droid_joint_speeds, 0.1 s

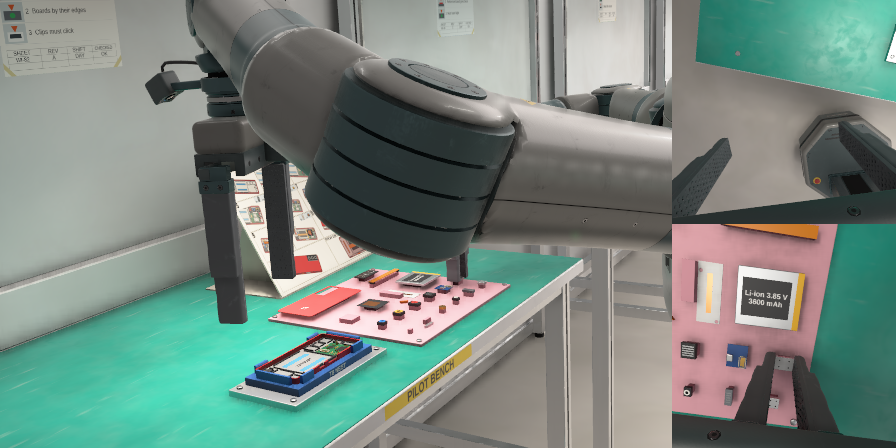R joints 79 83 -83 117 87 -87 54, 455 -498 22, 0 0 -100, -34 -94 0, 21. L joints 110 55 -85 109 -72 106 -123, 528 320 247, 0 0 -100, 0 -100 0, 128. Torso joints 600. Camera 233 1052 476, 27 -94 -22, -96 -26 -7

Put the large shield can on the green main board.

[0.07, -0.01, 0.06, 0.02, 0.07, -0.12, 0.02, 0.86, 0.00, 0.00, 0.00, 0.00, 0.00, 0.00, 0.00, 0.00, 0.000]
